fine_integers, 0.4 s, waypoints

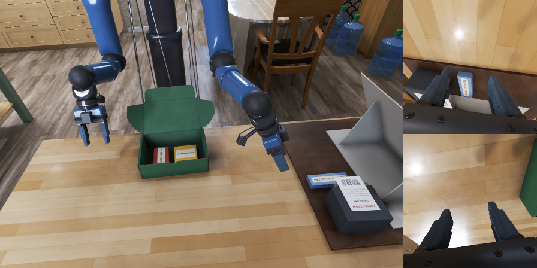R 464 -225 118, 38 2 -93, -5 100 0, 60. L 597 400 103, 19 42 -89, -98 18 -13, 62. Base. Camera 1108 142 705, -74 1 -67, 5 100 -4
46449,-22450,11769,-749,27524,106,6028,59715,39966,10338,-17524,20398,2790,6179,0,0,0

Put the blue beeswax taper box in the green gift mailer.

46433,-22465,11788,-766,27608,104,6028,61678,46592,10211,-19212,17741,3138,5879,-18,0,-2
